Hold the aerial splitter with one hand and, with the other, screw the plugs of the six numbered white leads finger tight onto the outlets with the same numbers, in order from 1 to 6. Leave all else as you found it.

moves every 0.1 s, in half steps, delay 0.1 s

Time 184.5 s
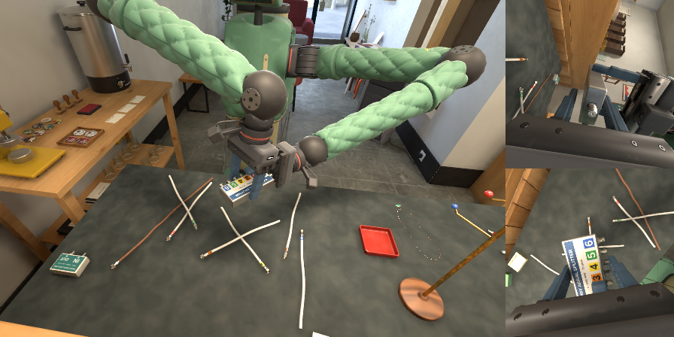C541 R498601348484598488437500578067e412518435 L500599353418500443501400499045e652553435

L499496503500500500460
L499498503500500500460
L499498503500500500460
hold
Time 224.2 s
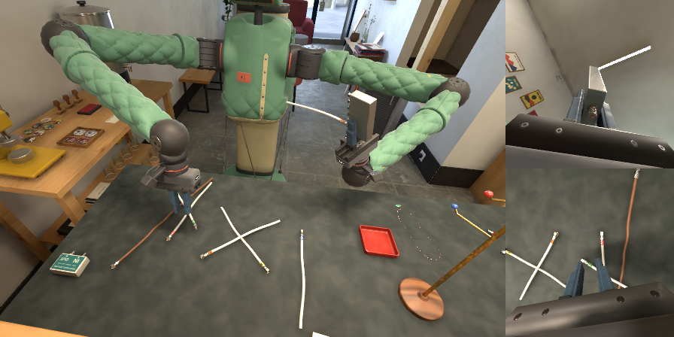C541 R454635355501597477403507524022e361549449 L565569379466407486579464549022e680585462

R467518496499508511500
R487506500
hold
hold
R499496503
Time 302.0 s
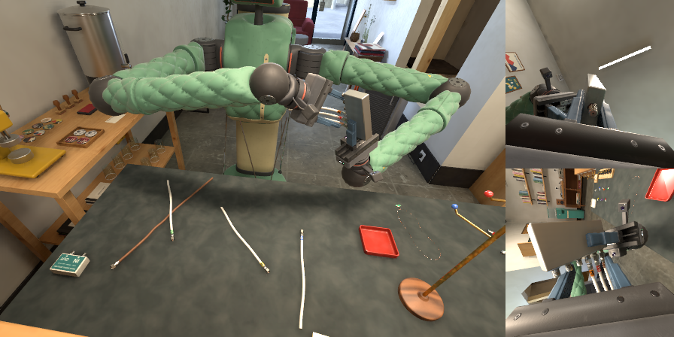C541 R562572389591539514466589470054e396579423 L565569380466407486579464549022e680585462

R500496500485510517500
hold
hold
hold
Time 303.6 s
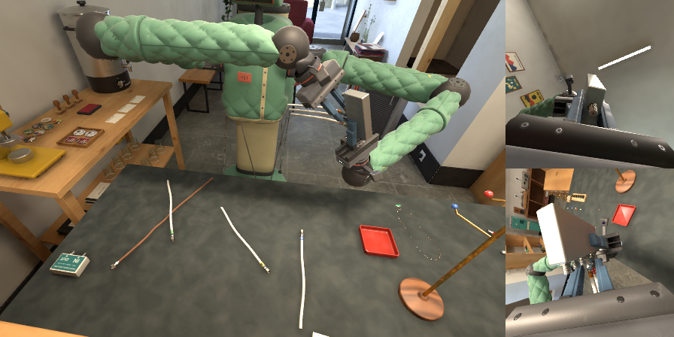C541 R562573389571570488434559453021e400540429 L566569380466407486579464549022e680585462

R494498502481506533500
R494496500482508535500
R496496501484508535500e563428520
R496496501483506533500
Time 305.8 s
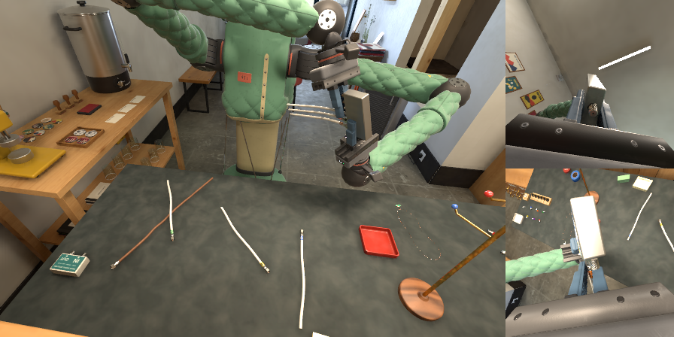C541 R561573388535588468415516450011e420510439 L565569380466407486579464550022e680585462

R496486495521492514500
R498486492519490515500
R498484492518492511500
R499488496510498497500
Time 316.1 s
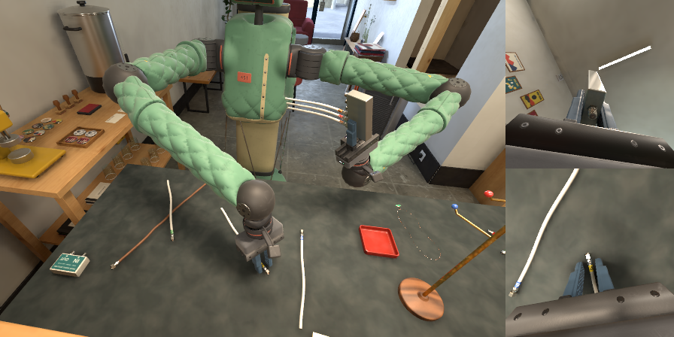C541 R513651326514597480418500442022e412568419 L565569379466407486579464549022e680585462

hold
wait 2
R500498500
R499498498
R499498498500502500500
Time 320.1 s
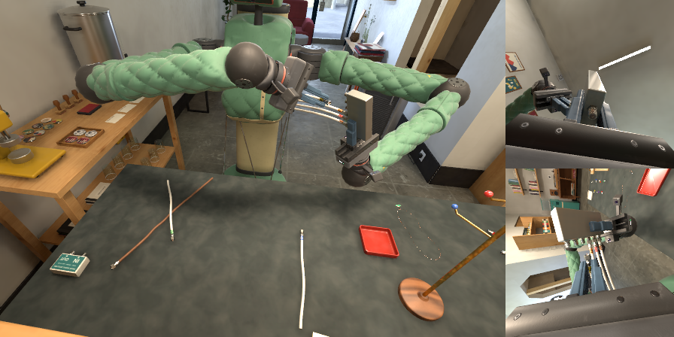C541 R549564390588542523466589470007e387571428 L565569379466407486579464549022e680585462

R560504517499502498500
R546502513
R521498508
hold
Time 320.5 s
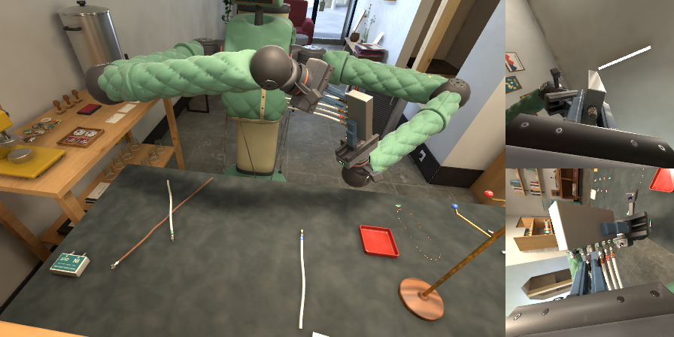C541 R561565393588541522466589470007e396570424 L565569379466407486579464549022e680585462

R499498503
hold
hold
hold
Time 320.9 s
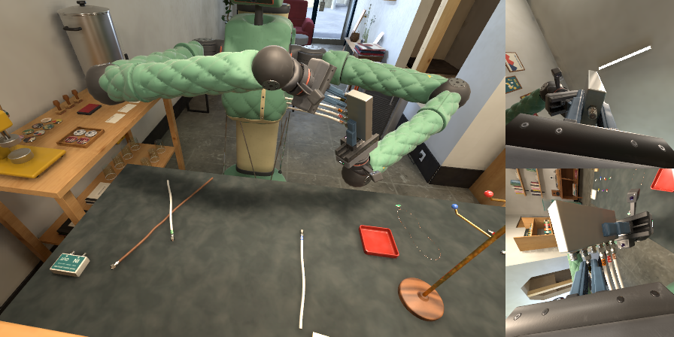C541 R561565393588541522466589470007e397570424 L565569379466407486579464549022e680585462

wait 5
R496496501
hold
hold
hold
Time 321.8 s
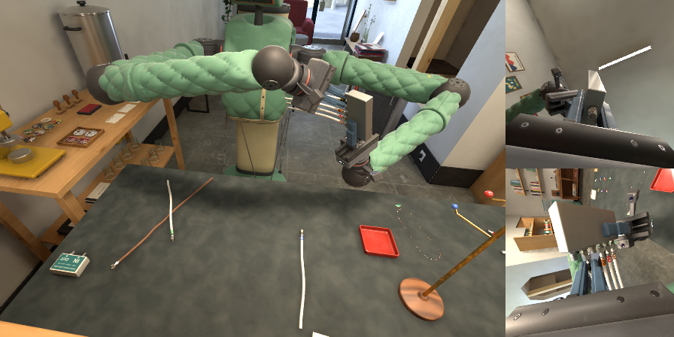C541 R561565393588541522466589470007e397570424 L565569379466407486579464549022e680585462

R490500501501496502500
R483502499503494503500
R479502494505492503500
R482502495505492503500
R487500500503494503500
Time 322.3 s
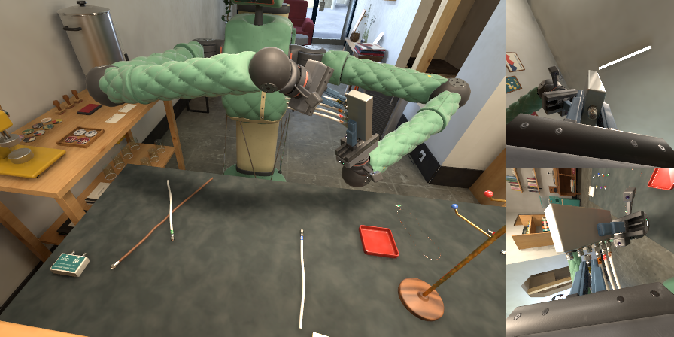C541 R558566392587542526466589471007e396572424 L565569379466407486579464549022e680585462

hold
hold
hold
hold
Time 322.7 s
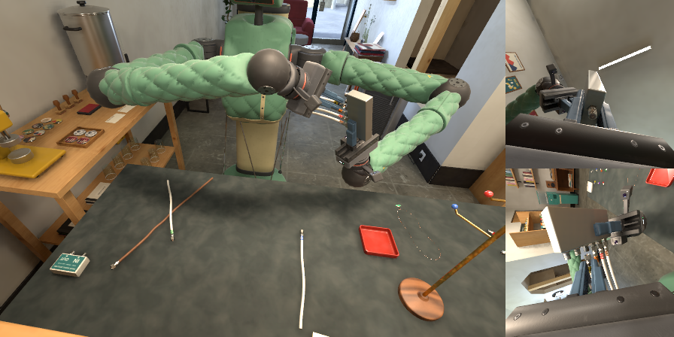C541 R557567391586543529465589471007e397572423 L565569379466407486579464549022e680585462

hold
R498498501
R501498502
hold
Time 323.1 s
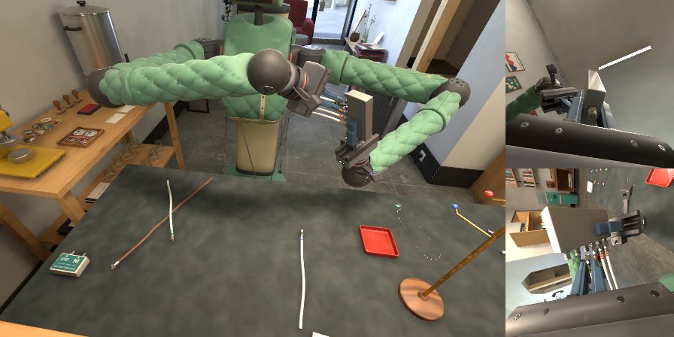C541 R557567391586543529465589471007e397572423 L565569379466407486579464549022e680585462

hold
hold
hold
hold
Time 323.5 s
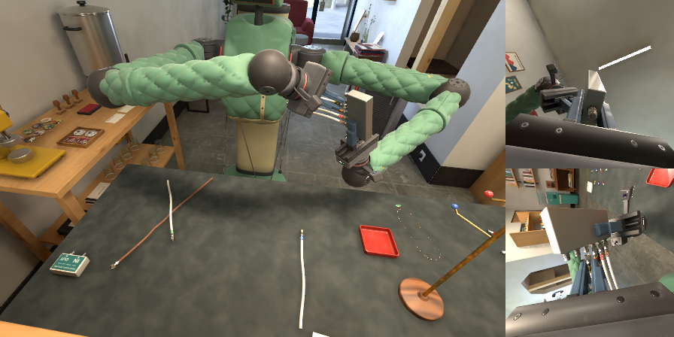C541 R557567391586543529465589471007e397572423 L565569379466407486579464549022e680585462

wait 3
R498498501
R499498498
R499496498
R501496497
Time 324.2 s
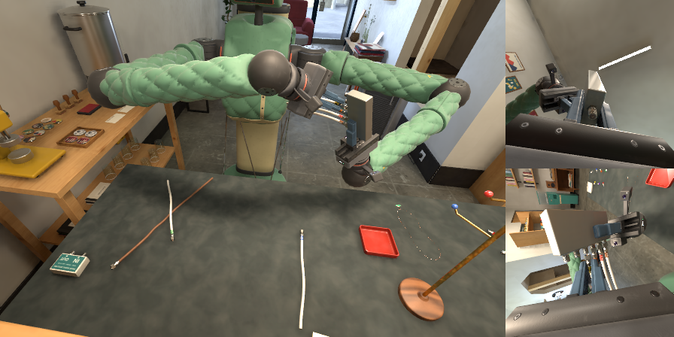C541 R558567391586543529465589471007e397573423 L565569379466407486579464549022e680585462

R501496497
R501496497
hold
hold
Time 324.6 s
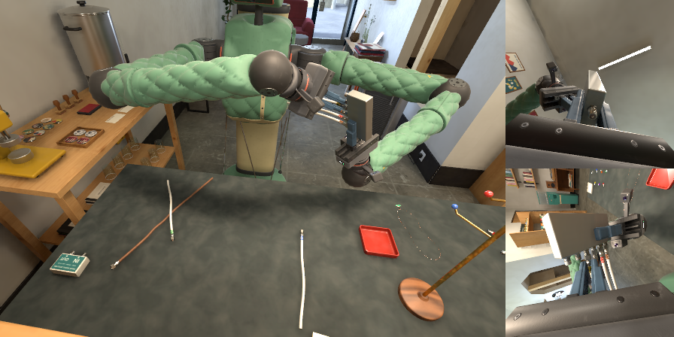C541 R558567390586543529465589471007e398573423 L565569379466407486579464549022e680585462

hold
hold
hold
hold
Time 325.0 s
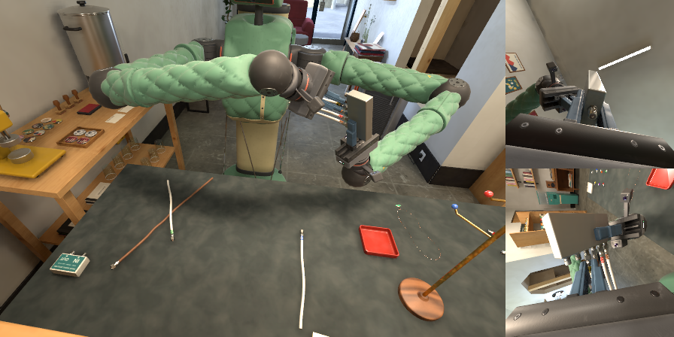C541 R558567390586543529465589471007e398573423 L565569379466407485579464549022e680585462

hold
hold
hold
hold
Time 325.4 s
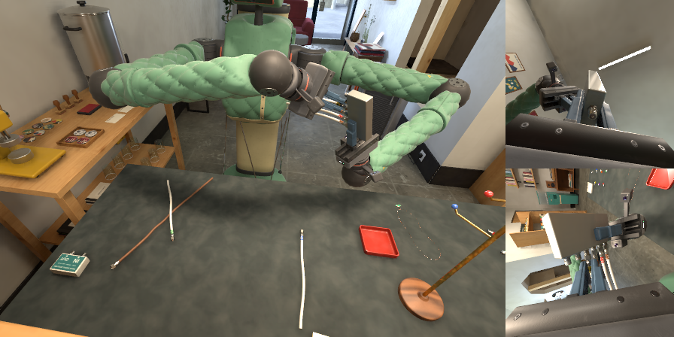C541 R558567390586543529465589471007e398573423 L565569379466407485579464549022e680585462

hold
hold
hold
hold
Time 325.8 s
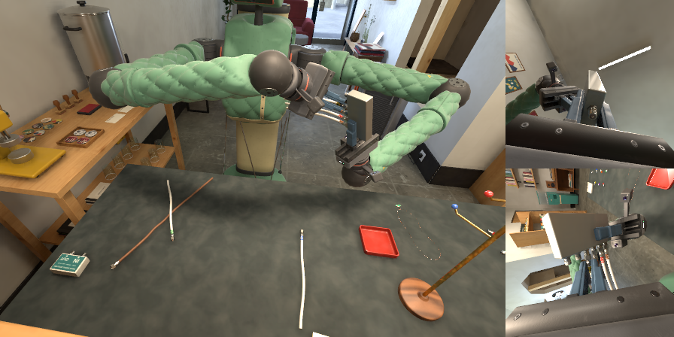C541 R558567390586543529465589471007e398573423 L565569379466407485579464549022e680585462

hold
hold
R498496501
R499496498501500497500
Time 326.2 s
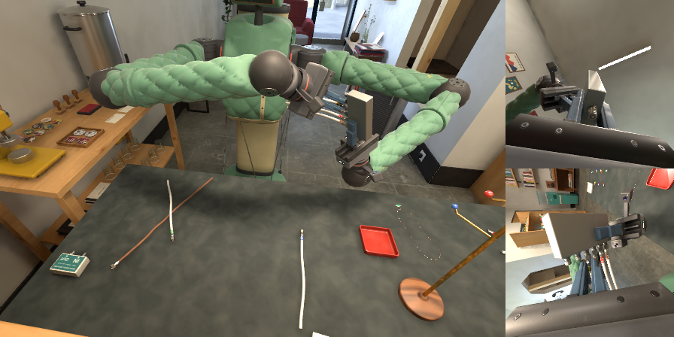C541 R558567390586543529465589471007e398573423 L565569379466407485579464549022e680585462

R499496498508500485500
R499496498514500472500
R499496498519498467500
R499496498519498467500
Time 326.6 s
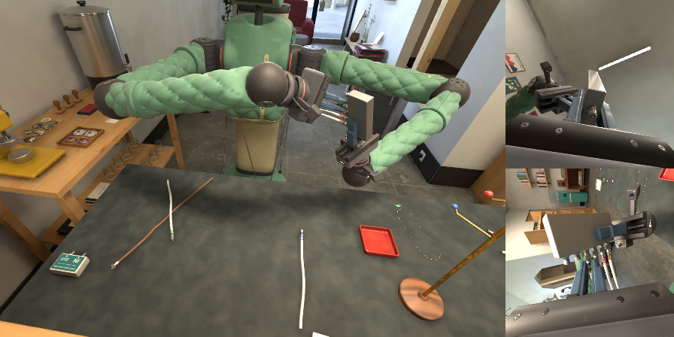C541 R558567389590530533477595477007e398581422 L566569379466407485579463550022e680585462

R500496500512500477500
R499496504
R498494507
R495496510
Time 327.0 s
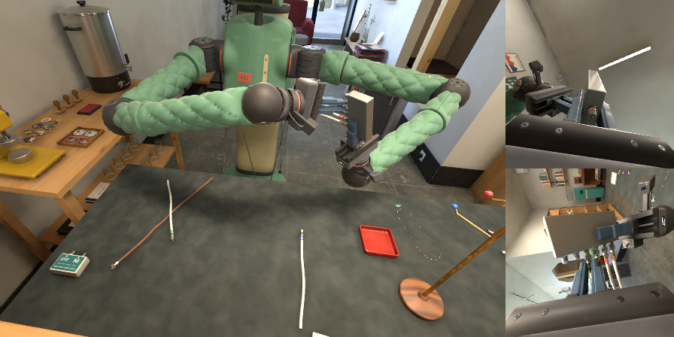C541 R558567389592516535489598484007e399596423 L566569379466407485579463549022e680585462

hold
hold
hold
hold
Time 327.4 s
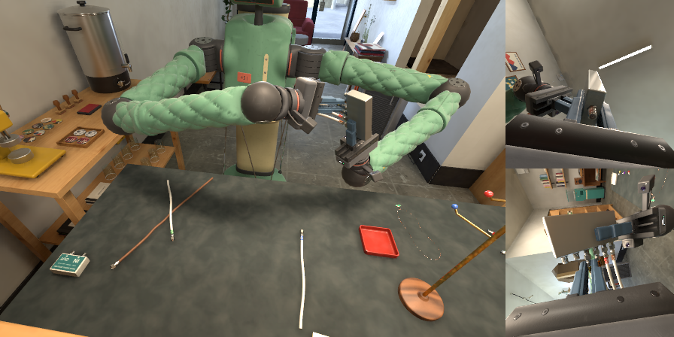C541 R558567390593516535489598484007e398596423 L565569380466407486579463549022e680585462

R497496505
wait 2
R497496505500498500540
R497496505500498500540
R497496505500500500540
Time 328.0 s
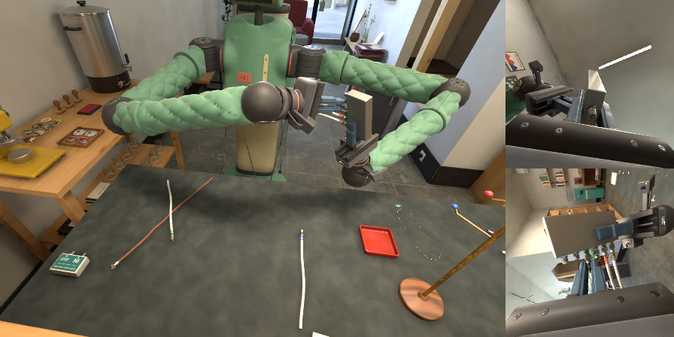C541 R558567390592516535489598484018e398596423 L565569380466407486579464549022e680585462

R497496503500500500540
R497496503500500500523
hold
hold
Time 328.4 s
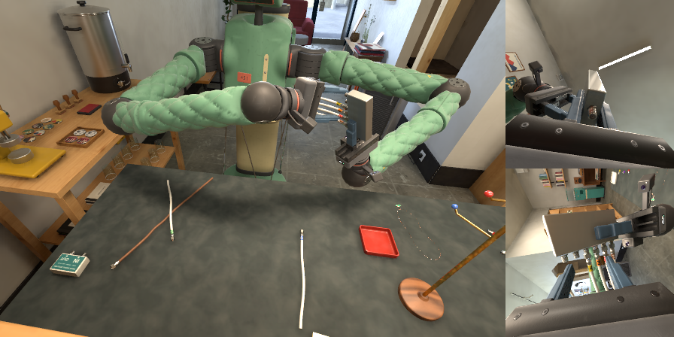C541 R558566390592516535489598484068e398596423 L565569379466407486579464549022e680585462

hold
hold
hold
hold
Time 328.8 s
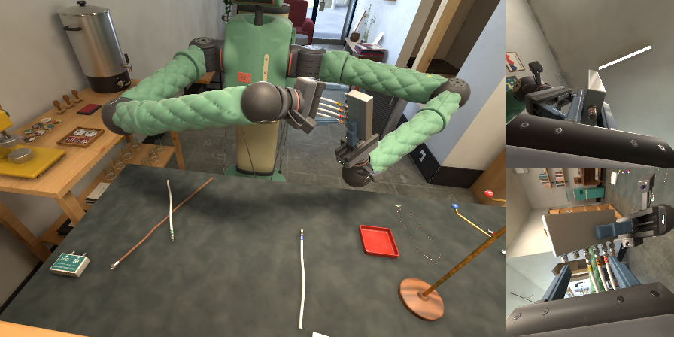C541 R558566390592516535489598484070e398596423 L565569379466407486579464549022e680585462

hold
R492524502503488501500
R490548503503480503500
R513546515503484501500
R539522532
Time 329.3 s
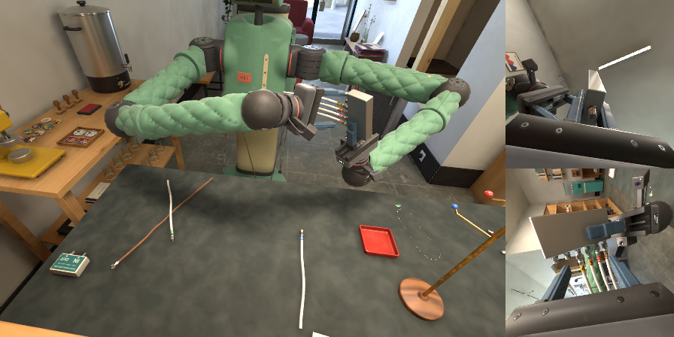C541 R557572390590516542489598485070e400600423 L565569380466407486579464549022e680585462

R555508541500498500500
R553506540
R533510519
R508514498
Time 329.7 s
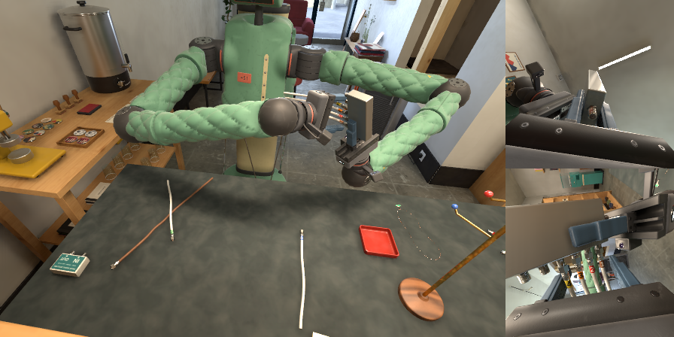C541 R567575397588516545490598485070e407602421 L566569380466407486579464549022e680585462

R477504480
R452494469
R440486462
R440486464 L499490509
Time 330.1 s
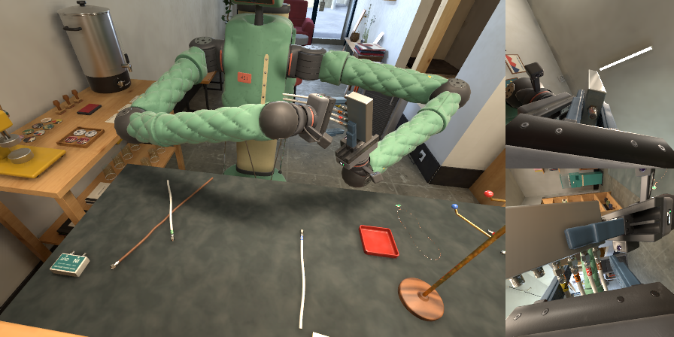C541 R566577395588516544490598484071e406603421 L565570379466407484578462550022e680585462

R460484479
R482484495
R515490514
R541500529
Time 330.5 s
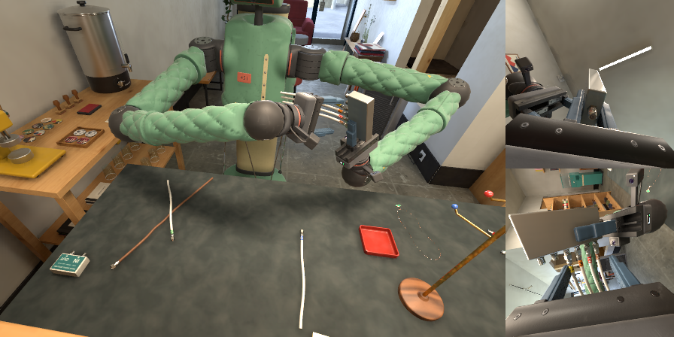C541 R557574390588516545490598484070e402602422 L565569379466407485579463550022e680585462

R554506537
R551508536e535504491 L499496503
R532510521
R509510501
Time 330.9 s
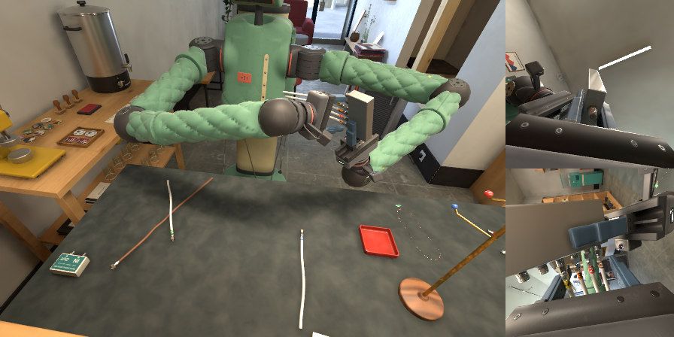C541 R567576396588516545490598485070e407602421 L565569379466407486579464549022e680585462

R477504482
R455494470 L497492503
R438488463
R440486464
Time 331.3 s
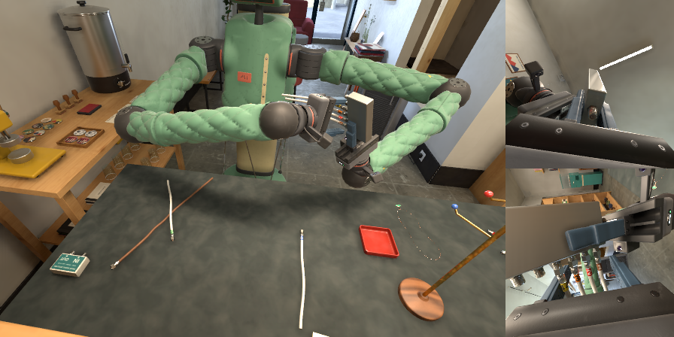C541 R565577394588516545490598485072e406602421 L565570379465407485578463550022e680585462

R458484480
R485484499
R516490516
R539500530 L499494504
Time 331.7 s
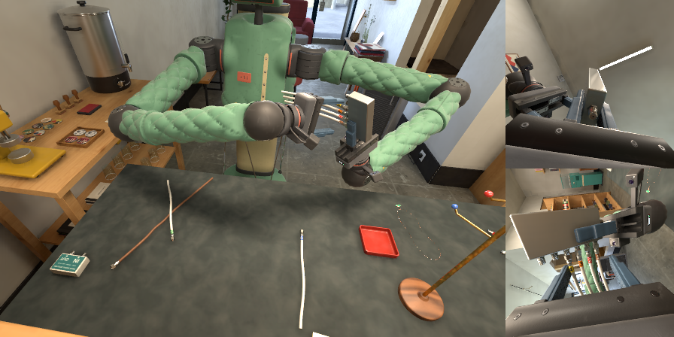C541 R557574390588516545490598485070e402601422 L565569379466407485579463550022e680585462

R552506538
R551508536
R534510521
R508512499
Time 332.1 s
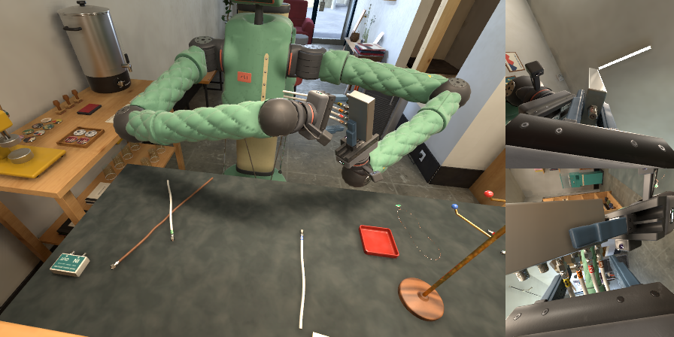C541 R567576396588516545490598485070e407601421 L565569380466407486579464549022e680585462

R477502482 L496494501
R453494471
R439488465
R440486464
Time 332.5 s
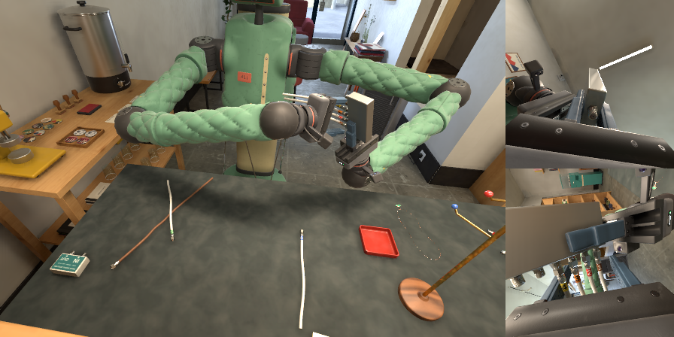C541 R565577394588516545489598485072e406602421 L565570379465407485578463550022e680585462

R457484478
R482484497
R514492519
R539500532 L499494504
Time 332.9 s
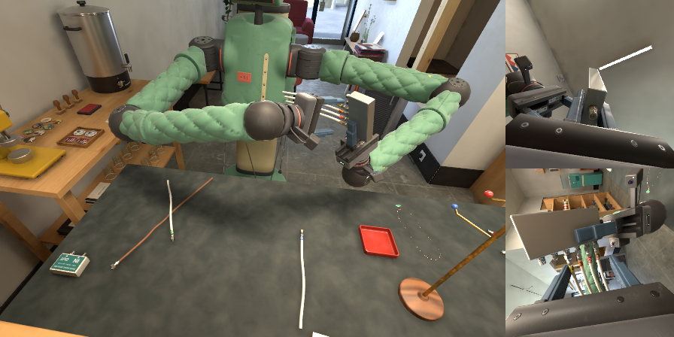C541 R557574390588516545490598485070e402602422 L565569379466407485579463550022e680585462

R554506537
R554508537
R534510521 L497496503
R506510500
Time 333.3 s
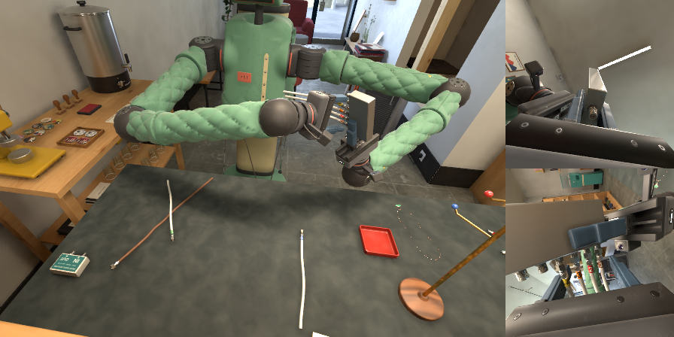C541 R567576396588516545490598485070e407602421 L566569379466407486579464549022e680585462

R476502483
R453494471
R440488464 L499490503
R443488466
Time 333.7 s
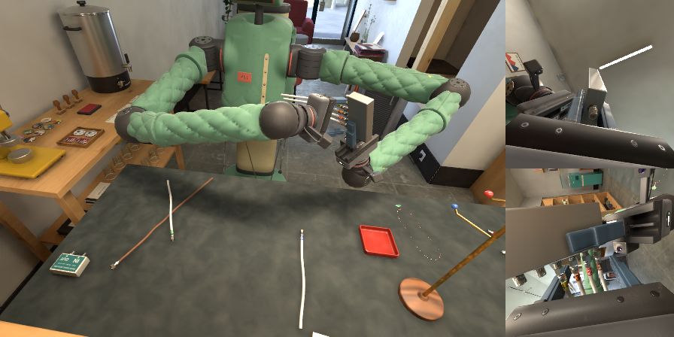C541 R565577394588516545489598485071e406602421 L565570379465407486578463550022e680585462

R460484479
R478482497
L501492508
R495492504
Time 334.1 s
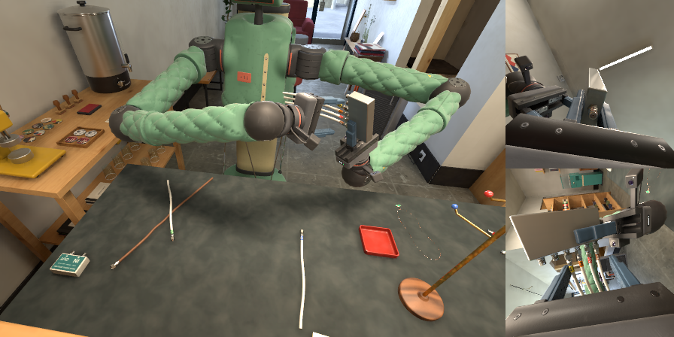C541 R557574390588516545490598485070e402602422 L565569379466407486579463550022e680585462

hold
hold
hold
hold
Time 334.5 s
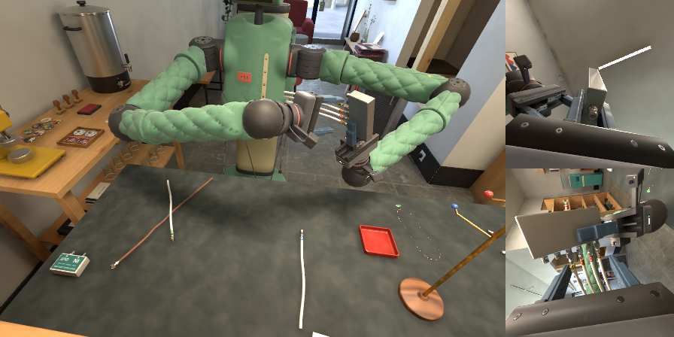C541 R557574390588516544490598485070e402602422 L565569380466407486579464549022e680585462

R522500516
R543506530
R559508540 L499494503
R551508536
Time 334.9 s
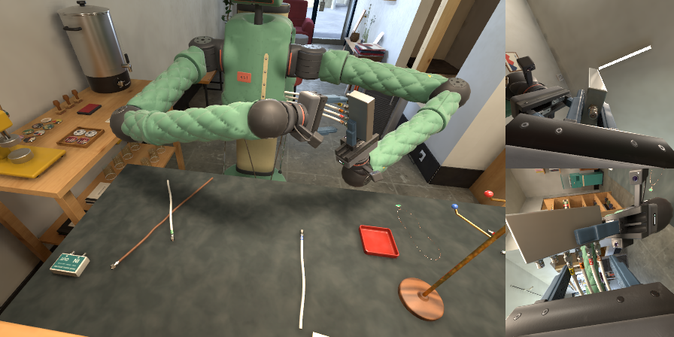C541 R561574392588516545490598485070e404602422 L565569380466407486579464549022e680585462

R534510521
R509512501
R477504482e498504501 L496496501
R453494471e481504506
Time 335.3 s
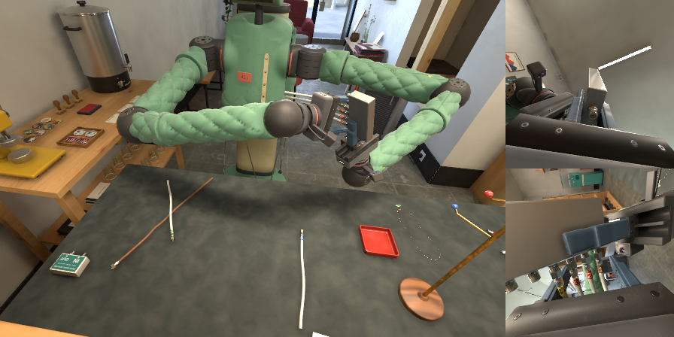C541 R569577396588516545490598485071e409603420 L566570379466407486579463549022e680585462

R439486465
R441486466
R460486481 L498492507
R485484499
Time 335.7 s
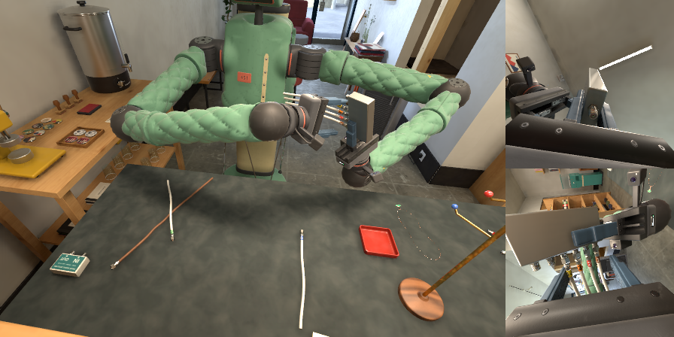C541 R559575390588516545490598485071e403602422 L565570379465407485578463550022e680585462

R516490518
R541500531
R554508539 L499496503
R551508536
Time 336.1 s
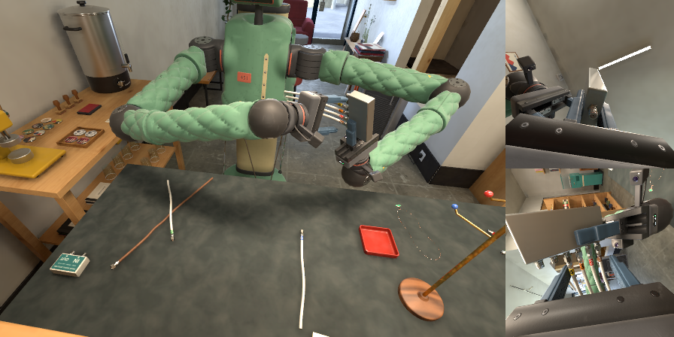C541 R561574392588516545490598485070e404601421 L565569380466407486579464549022e680585462

R532510521
R509510501
R477502482 L496494501
R453494471
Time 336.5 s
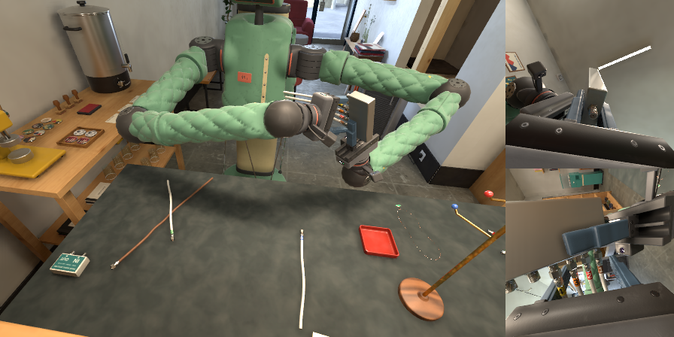C541 R569577396588516545490598485071e408602420 L565570379466407486579463549022e680585462

R439488465
R440486464
R460484479
R483482499
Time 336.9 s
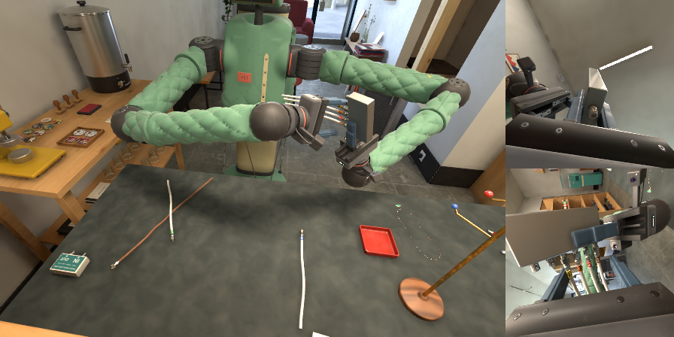C541 R559576390588516545490598484071e403602422 L565570379465408484578462550022e680585462

R514490519
R539500532 L499494504
R554508539
R553508536 L499496503
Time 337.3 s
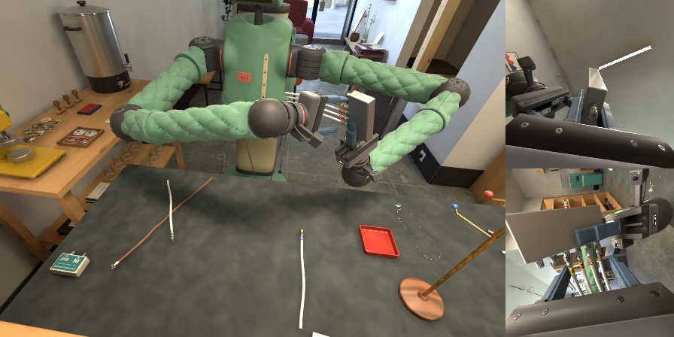C541 R561574392588516545490598485070e404601421 L565569379466407486579464549022e680585462

R532510521
R507512502
R477502482
R455492470 L497492503
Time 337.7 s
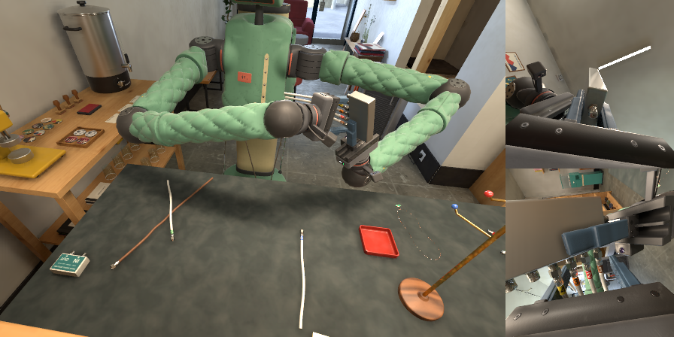C541 R569577396588516545490598485071e408602420 L565570379466407486579463549022e680585462

R440488464
R441486466
R462474480500506500500
R486464496500512500500
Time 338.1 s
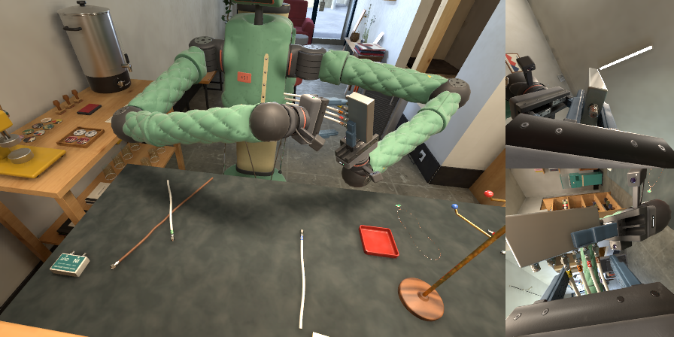C541 R559575390588516545490598485071e403602422 L565570379465407485578463550022e680585462

R499466504495514504500
R503478503490516509500 L499496503
R504480501487516512500 L499496503
R504484499488516514500
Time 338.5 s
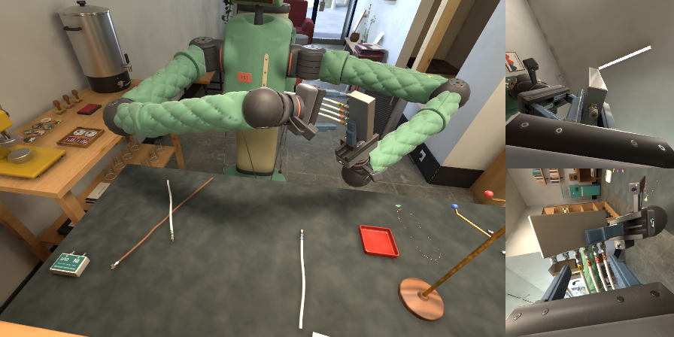C541 R558570389591521536485597482070e399594423 L565569379466407486579464549022e680585462

R502486499488514514500
R503488501488512514500
R504490501486512515500
R504488501484512516500e505426503
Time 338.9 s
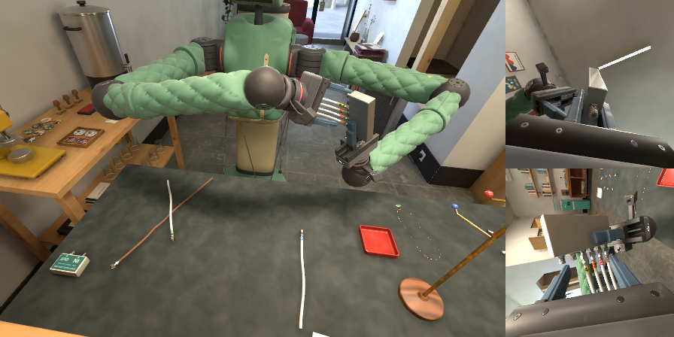C541 R559568389592531526475594477070e396580423 L565569380466407486579464549022e680585462

R504494499481512521500e506410506
R502496499479512526500
R500496500485510519500
hold
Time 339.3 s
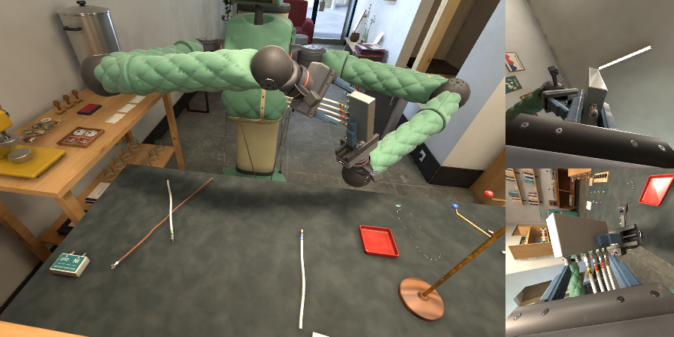C541 R560567388587547512459585468070e395561425 L565569379466407486579464549022e680585462

hold
L496496499
hold
hold
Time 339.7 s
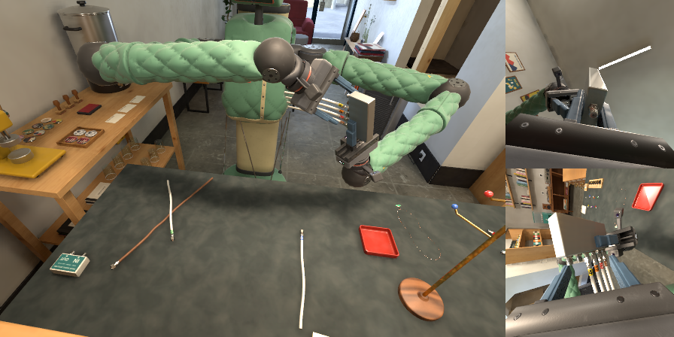C541 R560567387586550509455583467070e395557426 L565569379466407486579464549022e680585462

hold
hold
hold
R499498504
